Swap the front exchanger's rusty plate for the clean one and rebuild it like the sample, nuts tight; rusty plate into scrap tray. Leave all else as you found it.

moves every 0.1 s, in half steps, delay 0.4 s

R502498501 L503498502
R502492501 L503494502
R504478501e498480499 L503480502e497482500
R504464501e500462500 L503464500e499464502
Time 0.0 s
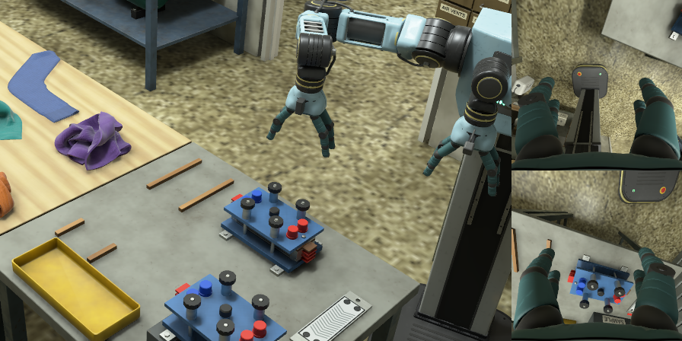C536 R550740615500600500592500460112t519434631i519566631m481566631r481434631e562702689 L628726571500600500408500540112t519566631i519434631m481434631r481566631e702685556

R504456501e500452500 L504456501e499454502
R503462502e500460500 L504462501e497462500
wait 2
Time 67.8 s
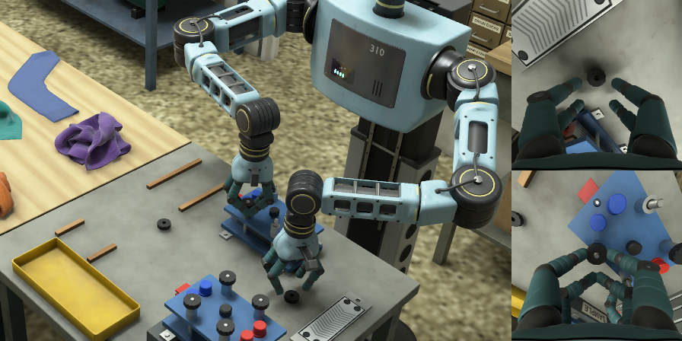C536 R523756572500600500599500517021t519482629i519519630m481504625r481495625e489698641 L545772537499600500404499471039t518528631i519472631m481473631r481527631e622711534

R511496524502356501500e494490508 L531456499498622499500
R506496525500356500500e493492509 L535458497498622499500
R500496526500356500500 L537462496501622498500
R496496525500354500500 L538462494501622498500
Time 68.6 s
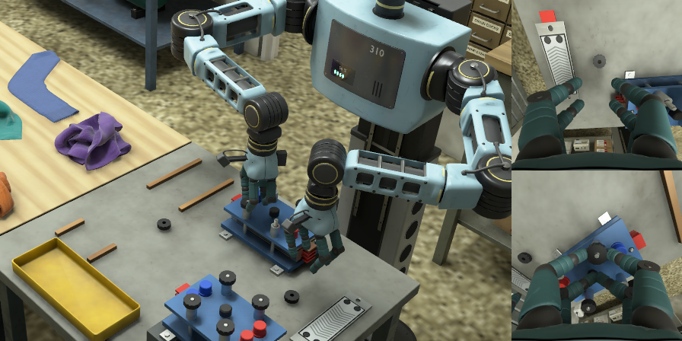C536 R527756578501600500467500595021t519482629i519519630m481504625r481495625e487695643 L554755536500600500440500580039t518528631i519472631m481473631r481527631e630702531

R478496508500356500500 L537482496498622499500
R479496504498356499500 L532486498498620499500
R478498498498356499500 L530490498500616497500
R481498492498356499500 L526492500501604498500
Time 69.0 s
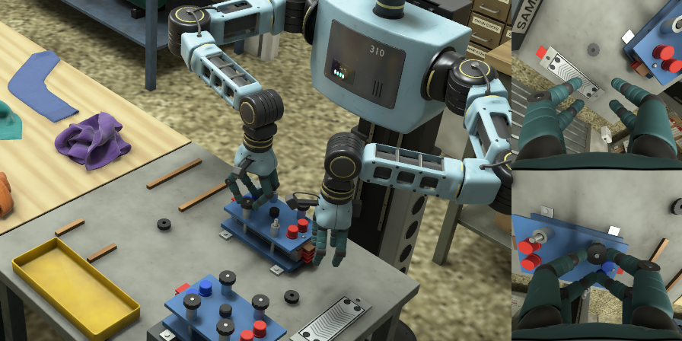C536 R524756580500600501407500536021t519482629i519519630m481504625r481495625e485694646 L560750534500600500510500600039t518528631i519472631m481473631r481527631e636699531

R483496489500356500500 L516496502501572498500
R487496484500356500500 L509498502500536500500
R491496483500354500500
R495496481498358499500
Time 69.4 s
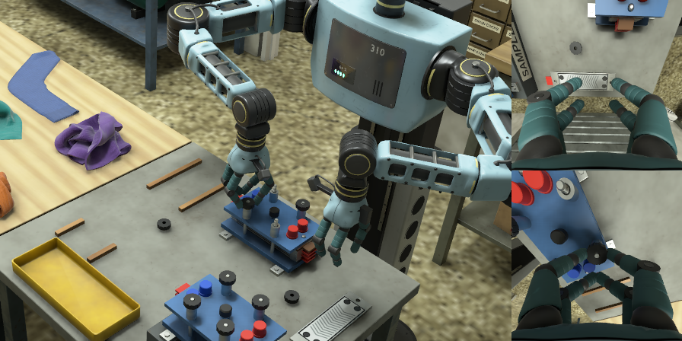C536 R521756580500600501408500462021t519482629i519519630m481504625r481495625e484693647 L565748534500600500567500574039t518528631i519472631m481473631r481527631e642696531

R500498484498380499500
R501498488500412500500t499526487i501460474m500474480r500527480
R501496498500472500500t500510497i500484494m500490495r500510495
R499496507500532500500t500499500i500501500m500501500r500499500
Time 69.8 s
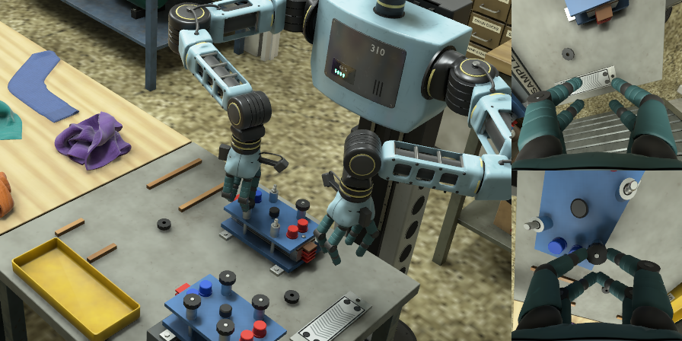C536 R518756577500600501481500402021t519482629i519519630m481504625r481495625e485693646 L567747533500600500587500549039t518528631i519472631m481473631r481527631e644696532

R499498517500588500500t500497500i500503500m500503500r500497500
R503498522500622500500t500497500i500504500m500503500r500497500
R506498525500640500500e493498512
R511500524500646500500t500499500e494500511
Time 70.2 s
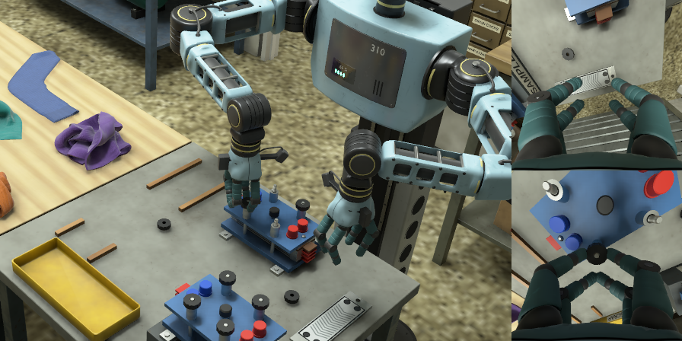C536 R518756575500600500523500403022t519481629i519519630m481505626r481494626e486693644 L568747533500600500587500550039t518528631i519472631m481473631r481527631e644696532

R515500520500648500500t500500501m500509502r500491502e497502508 L500498503
R518500516500648500500m500511503r500490503e500502500
R521498512500648500500t500499501m500512504r500489504
R524500509500648500500t499498501i500501501m500510503r500491503
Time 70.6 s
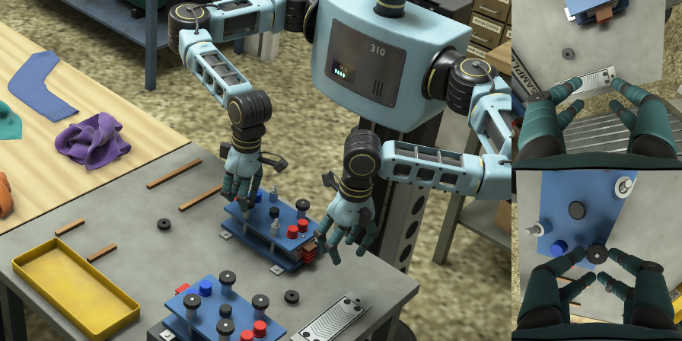C536 R518756579500600500453500412029t519478630i519523630m481508626r481491626e485693646 L568747533500600500587500550039t518528631i519472631m481473631r481527631e644696532

R524498501500646500500m500507502r500493502
R524500499500646500500m500505501
R521498493500648500500t500499500i500501500m500503501r500497501
R519498489500648500500
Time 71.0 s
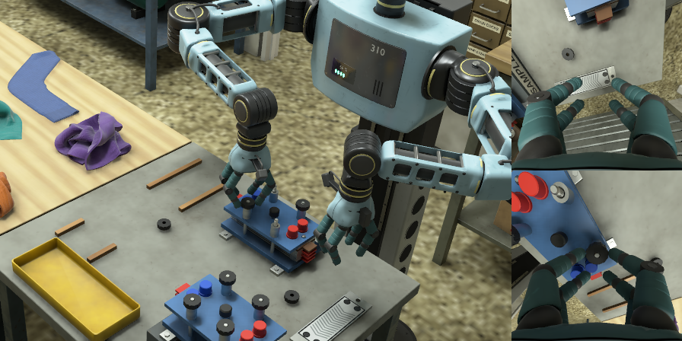C536 R522756581500600500402500481030t519477631i519524630m481518629r481482629e484693647 L568747533500600500587500550039t518528631i519472631m481473631r481527631e644696532

R514500486500648500500
R509500482500646500500
R506500479500646500500
R500498480499648502500
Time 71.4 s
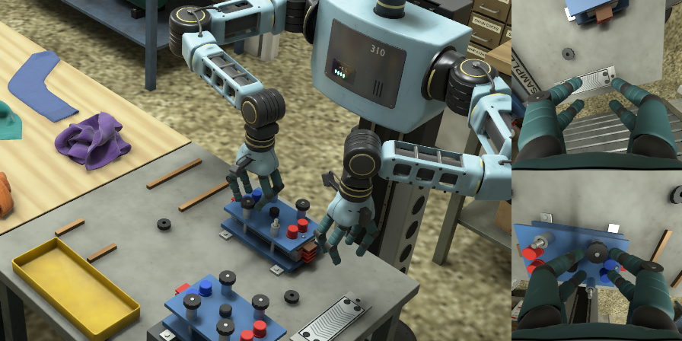C536 R525756580500600500424500565033t518475631i519525631m481524631r481476631e485694645 L568747533500600500587500550039t518528631i519472631m481473631r481527631e644696532

R495498481499648502500
R489498481499648502500
R487500484500646500500
R483500489500646500500e502500497
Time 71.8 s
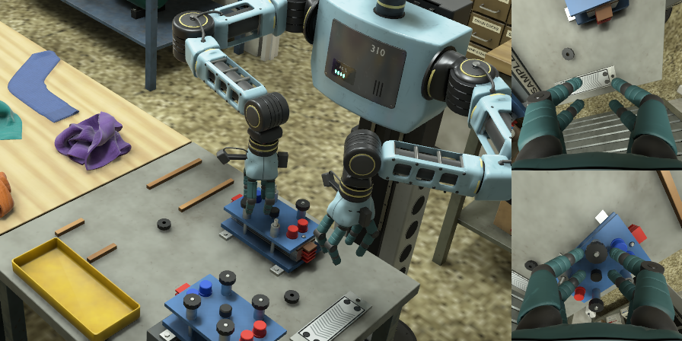C536 R527756576501600500503500600034t519475631i519525631m481525631r481475631e487696642 L568747533500600500587500550039t518528631i519472631m481473631r481527631e644696532

R479500494500646500500
R477498497499648502500
R478498503500648500500
R478498508500644500500t500505500i500495500m500495500r500505500
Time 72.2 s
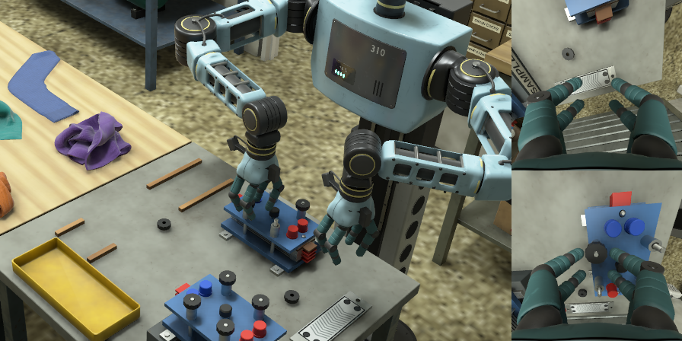C536 R525756573500600500580500560034t519475631i519525631m481525631r481475631e489697640 L568747533500600500587500550039t518528631i519472631m481473631r481527631e644696532

R481500511500626500500
R484500510499602502500t500505500m500495500r500505500
R491500508499562502500t500501500i500498500m500499500r500501500
R498498506500530500500t500510496i500484494m500484494r500515494
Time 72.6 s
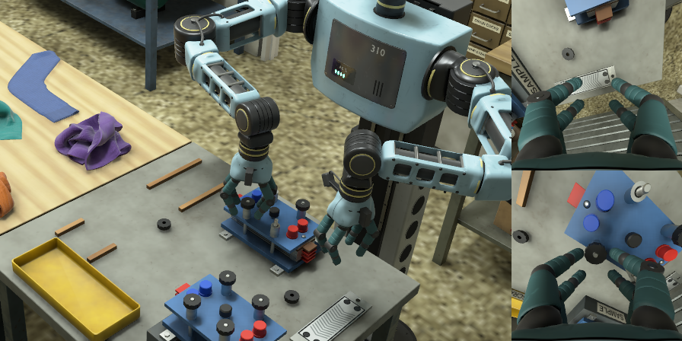C536 R521756572500600500597500476034t519475631i519525631m481525631r481475631e489697641 L568747533500600500587500550039t518528631i519472631m481473631r481527631e644696532

Rt500520491i500469485m500471485r500529485
Rt500524488i500464480m500466480r500534480
Rt500521490i500468483m500480488r500520488
Rt500520492i500470485m500485493r500515493
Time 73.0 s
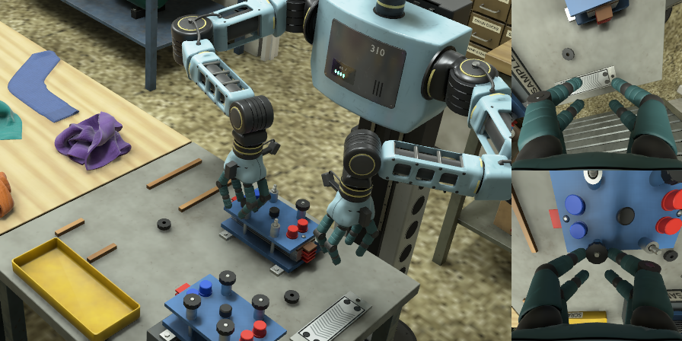C536 R519756573499600500571500429026t519479631i519522631m481520631r481480631e487698643 L567747533500600500587500550039t518528631i519472631m481473631r481527631e644696532

Rt500518493i500472487m500487494r500513494
Rt500517494i500473488m500488495r500512495 L502498504
Rt500516494i500475489m500490495r500510495
R502496504t500515495i500477491m500492496r500508496
Rt500513496i500480492m500494497r500506497
Rt500512496i500481493m500496498r500505498
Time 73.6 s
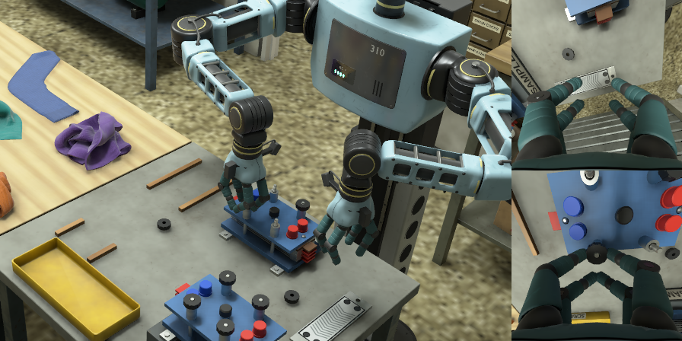C536 R519756573500600500568500426022t518481630i519519630m481505626r481494626e487698643 L567747533500600500587500550039t518528631i519472631m481473631r481527631e644696532

Rt500511497i500483494m500497499r500503499
Rt500510497i500484494m500498499r500502499
R504496501500486500500t500509498i500486496m500499500r500501500
R507498498500458500500t501508498i500487496m500501500r500499500
R511498496500422500500i500488497m500502501r500498501
R517498495498388499500t500507498i500490497m500503501r500497501
R522498497498366499500t500506498i500491497m500503501r500497501
R524498501500356500500t500505498i500492497m500504501r500496501
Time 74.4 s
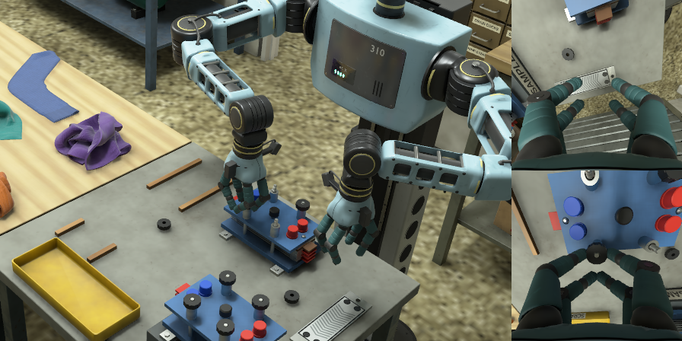C536 R519756573500600500568500427023t518481631i519520631m481506627r481493627e487698643 L568747534500600500587500550039t518528631i519472631m481473631r481527631e644696532

R526498505500354500500t500505499r500497501
R524498511500352500500t500507498i500491497m500500501r500500501
R520498516500352500500t499511497i500487495m500495498r500505498
R518498519500352500500t499513496i500484495m500492497r500508497
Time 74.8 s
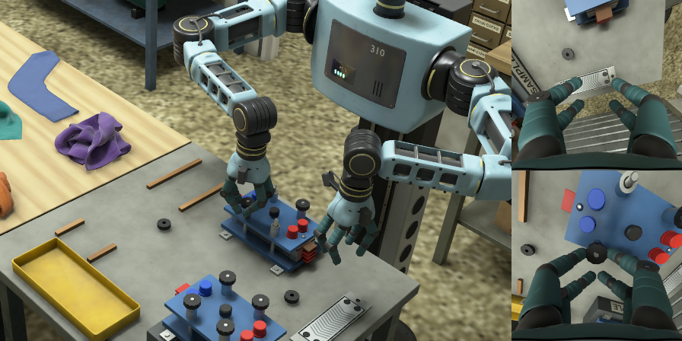C536 R521756572500600500598500478024t519480631i519520631m481509628r481491628e488698641 L568747533500600500587500550039t518528631i519472631m481473631r481527631e644696532

R513498523500352500500t499512496i500485495
R510498526500352500500t500510497i500487496m500498499r500502499
R505498527500354500500t500508498i500489497m500501501r500499501
R499498527500354500500t500507498i500491497m500503501r500497501
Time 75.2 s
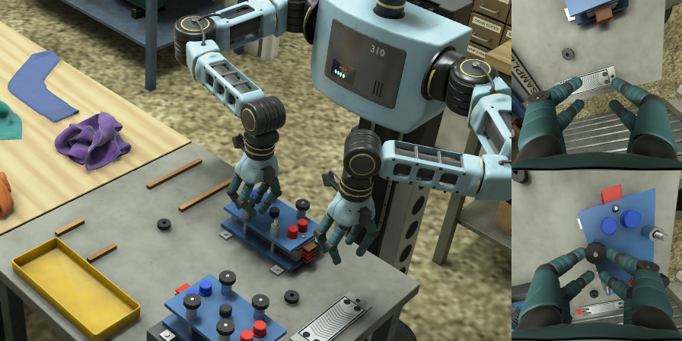C536 R525756572500600500585500553024t519479631i519519631m481511629r481489629e489697640 L568747533500600500587500550039t518528631i519472631m481473631r481527631e644696532

R495498526500352500500t500506498i500492497m500504501r500496501
R490498523501352498500t500505499i500493498m500505502r500495502
R485498519501352498500i500494498
R482498516500354500500t499507498i500491497m500500501r500499500
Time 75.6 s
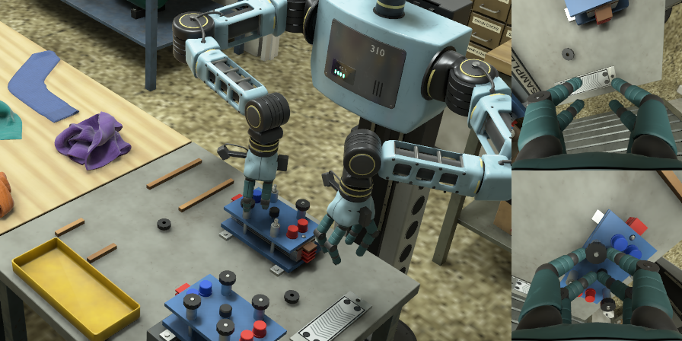C536 R527756576500600500501500600023t519480631i519519631m481507627r481493627e487696642 L568747533500600500587500550039t518528631i519472631m481473631r481527631e644696532

R480498512500354500500i500490497m500498499r500502499e490486515
R479498507500352500500m500499499r500501499
R478498503500352500500t500505498i500491497
R478498495500352500500t500505499m500501500r500499500
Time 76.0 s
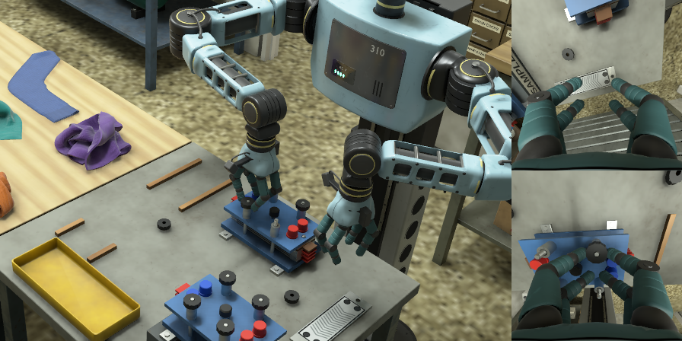C536 R525755580500600500422500563024t519480631i519520631m481511629r481488629e485695645 L568747534500600500587500550039t518528631i519472631m481473631r481527631e644696532

R481498492500352500500i500490497r500500501
R483498486500352500500t500507498i500487496m500498499r500502499
R488498483500352500500m500497499r500503499
R492498481500352500500t500506498i500488496m500498499r500502499
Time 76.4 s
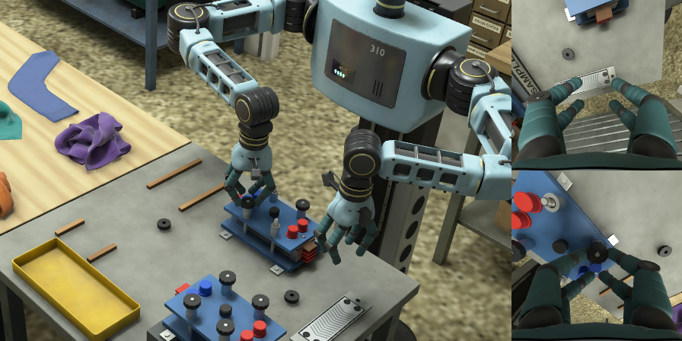C536 R522755581500600501402500479024t519481631i519521631m481510628r481489628e484693647 L567747533500600500587500550039t518528631i519472631m481473631r481527631e644696532

R496498482498364499500t500505499i500490497m500501501r500499501
R500498484498384499500t500504499i500491497m500503501r500497501
R502498491500434500500t500502500i500495499m500501501r500499501
R500498503500498500500t500501500i500501500m500499499r500501499
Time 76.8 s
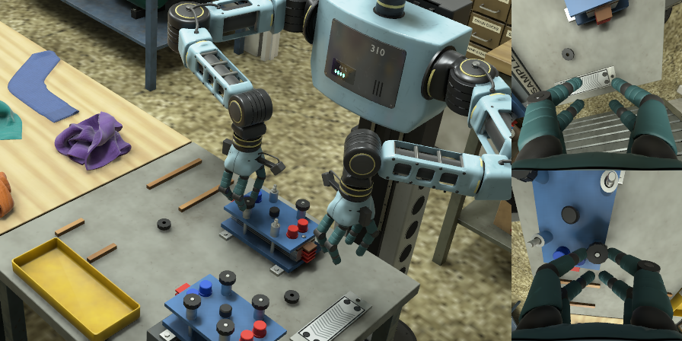C536 R518755579500600501455501411023t519481631i519521631m481510628r481490628e485693647 L568747534500600500587500550039t518528631i519472631m481473631r481527631e644696532

R502498514500562500500t500498499i500502500m500501499r500499499
R502498520499608502500t500496500i500504500m500503500r500497500
R504500524499632502500t500494499i500506499m500510501r500490501
R509500525500642500500t500496500i500505500m500511502r500489502
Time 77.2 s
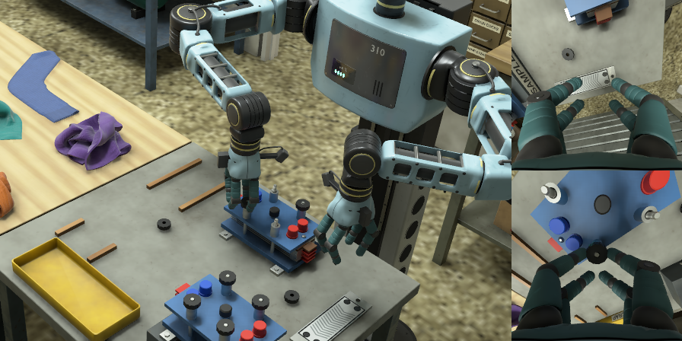C536 R518755575500600500523500403024t519480631i519521631m481511628r481489629e486693645 L568747534500600500587500550039t518528631i519472631m481473631r481527631e644696532

R513500523500646500500i500501500m500510502r500490502e494498511
R516498518500648500500m500507502r500493502
R520498513500648500500
R523498510500648500500m500503501r500497501
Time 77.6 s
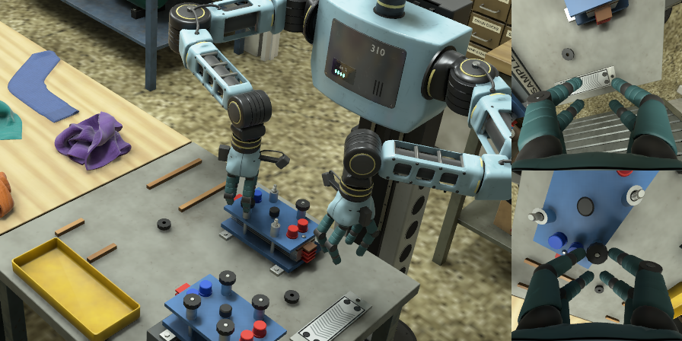C536 R518755578499600500472500404032t519477631i519524631m481513628r481487628e485693646 L568747534500600500587500550039t518528631i519472631m481473631r481527631e644696532

R523500506500648500500
R523500500500648500500
R522500495500648500500
R520500490500646500500
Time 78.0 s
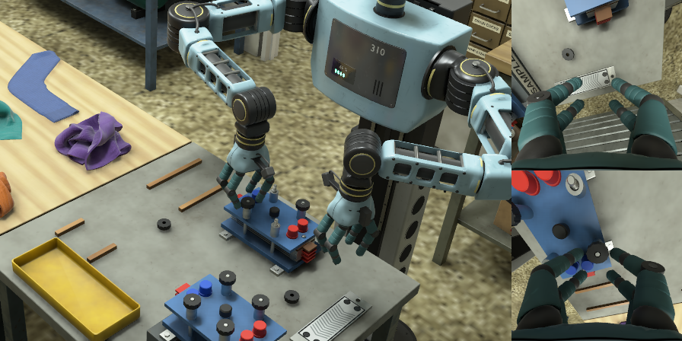C536 R521755581500600500408500461035t519474631i519526631m481523630r481477630e484693647 L568747534500600500587500550039t518528631i519472631m481473631r481527631e644696532

R517498485500646500500
R512498481499646502500
R508498481499648502500e511502483
R503500480500648500500e511500483
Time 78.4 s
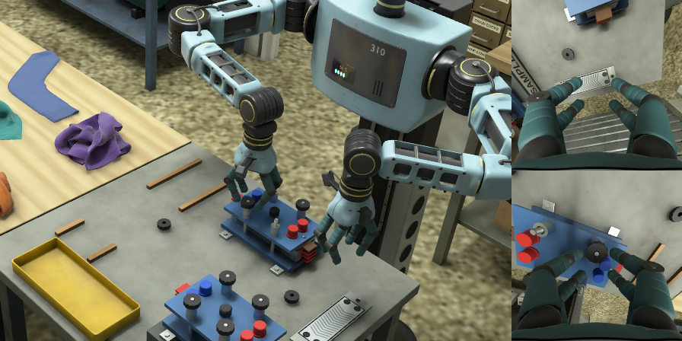C536 R525755581500600501412500548035t519474631i519525631m481524631r481476631e485694646 L568747534500600500587500550039t518528631i519472631m481473631r481527631e644696532

R498500480500648500500
R492498481500646500500
R487498484499646502500
R484498488499648502500
